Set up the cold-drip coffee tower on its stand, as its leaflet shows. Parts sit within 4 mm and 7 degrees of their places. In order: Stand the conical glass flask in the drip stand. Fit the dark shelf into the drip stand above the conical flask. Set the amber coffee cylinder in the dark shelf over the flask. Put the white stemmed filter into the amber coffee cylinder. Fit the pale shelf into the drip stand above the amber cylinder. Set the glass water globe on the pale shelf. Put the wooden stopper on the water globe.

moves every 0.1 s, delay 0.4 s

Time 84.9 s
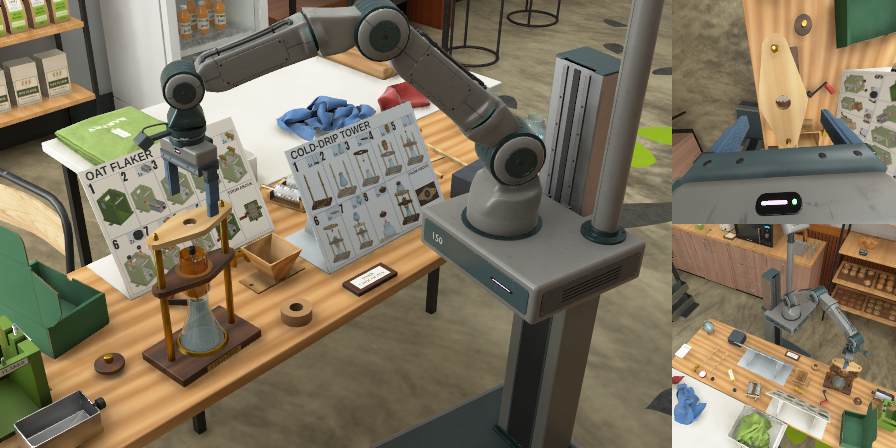C532 R434702581500600500429500570104e518626601

R537499542499516501500
R537503542499516501500
R537505542499515501494
R536506542500515501500
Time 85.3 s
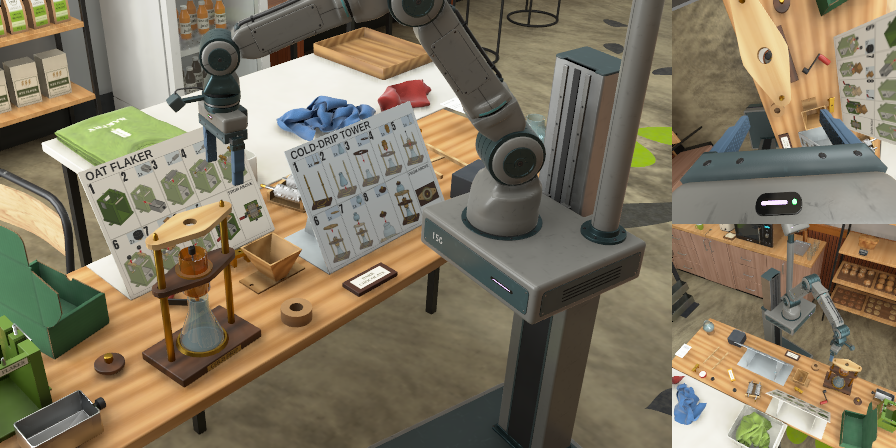C532 R448695598497600498448500586101e533612608

R536507542500515501500
R537509542500515501500
R537510541500514501495
R537510541500514501500
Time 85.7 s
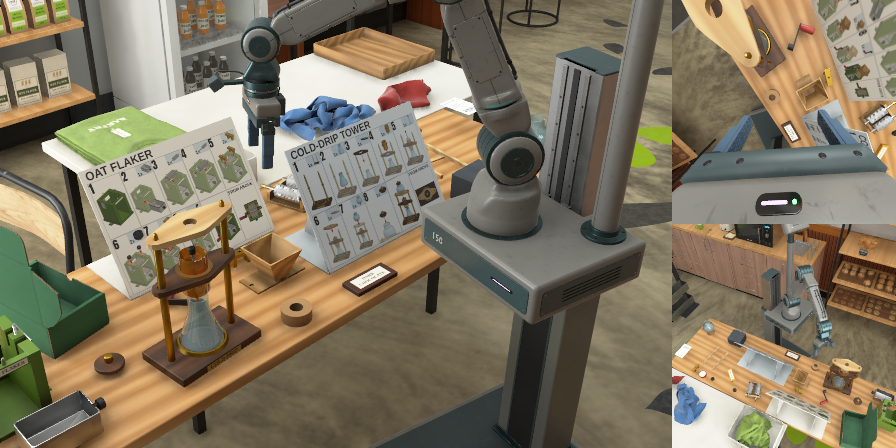C532 R464696616494600498469501595095e547604614

R537510541500514502497
R537510541500514502500
R537510540500514501500
R537511540501515501500
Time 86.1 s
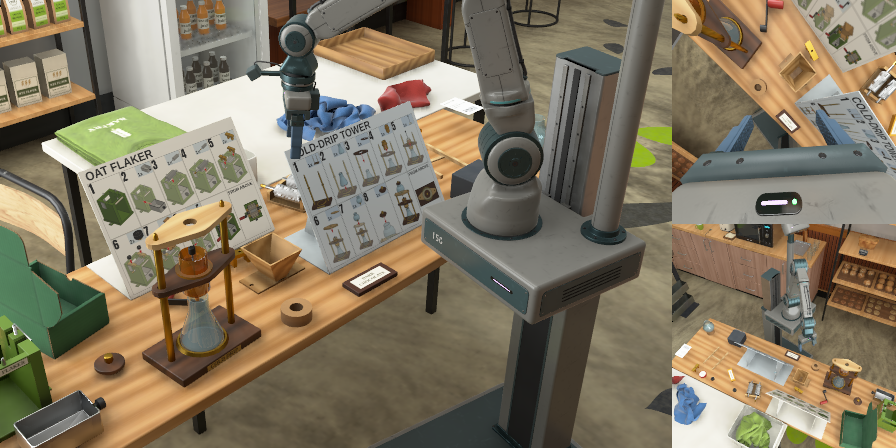C532 R479700634492600499490500600090e559600617

R538511540501515501500
R538511540501514501500
R538511540501514502497
R538511540501514502497
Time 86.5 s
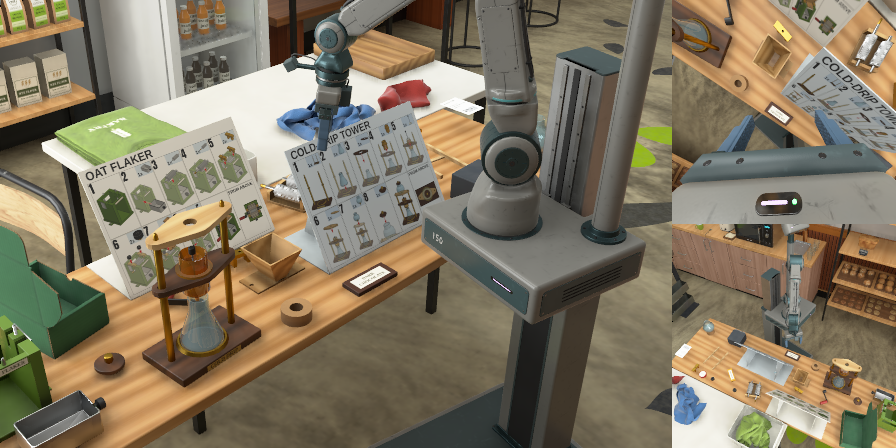C532 R495704651489599500511501599087e568598620

R539511539501515501500
R539511539501515501500
R539511539501515501500
R540510539501514502500
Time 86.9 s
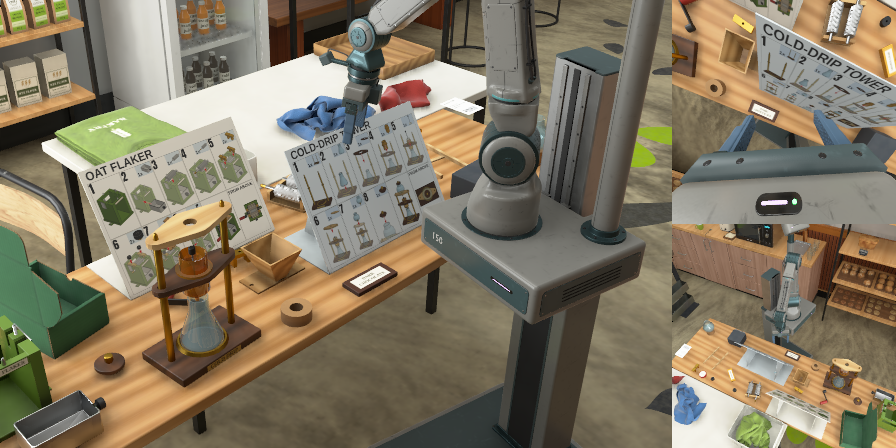C532 R511709669487599504532500595084e574597622

R541510539501514502500
R541510539502515501500
R540510538502515501500
R540509538502515501500
